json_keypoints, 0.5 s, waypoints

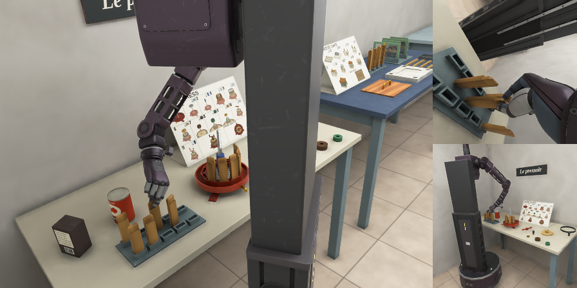R 271 -92 110, 24 44 -86, -84 54 4, 0, tips 13 32 104, 14 47 105, 5 36 59, -8 34 52, -18 33 47. Base. Camera -186 537 670, 33 -82 -47, -94 -34 -8
{"arm": {"points": [241.7, -145.1, 213.6, 279.0, -97.6, 109.4, 262.2, -86.7, 110.3], "thumb": [12.6, 32.4, 104.4], "index": [13.7, 47.2, 105.3], "middle": [4.9, 36.4, 59.1], "ring": [-7.9, 34.0, 52.3], "little": [-17.8, 33.2, 47.4]}, "base": [0.0, 0.0, 0.000]}

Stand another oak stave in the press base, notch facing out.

{"arm": {"points": [227.3, -127.6, 294.3, 275.6, -91.5, 190.1, 262.0, -76.6, 190.9], "thumb": [12.8, 36.4, 103.6], "index": [13.8, 43.4, 104.4], "middle": [4.9, 36.4, 57.3], "ring": [-8.9, 35.0, 50.5], "little": [-17.7, 33.1, 46.7]}, "base": [0.0, 0.1, 0.000]}
